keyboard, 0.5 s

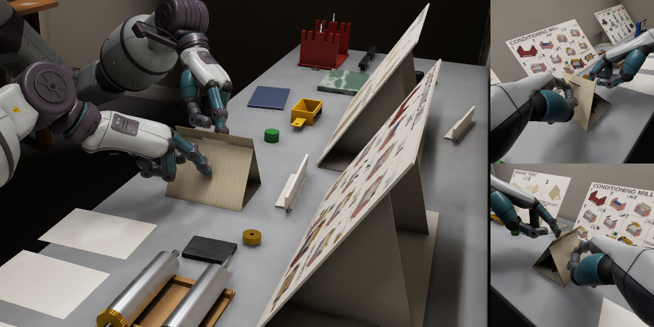R -126 461 915, 19 91 37, 98 -17 -10, 0, tips 44 96 117, 40 136 150, 7 50 80. L -66 431 1046, -6 95 -31, -69 18 70, 0, tips 44 -96 117, 39 -136 150, 7 -49 80. Camera 1299, 2 42 91, 100 -4 0

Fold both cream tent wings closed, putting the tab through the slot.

R> a25 r37 s21 index -1 1 -1 L> a5 r37 w33 index -1 0 0
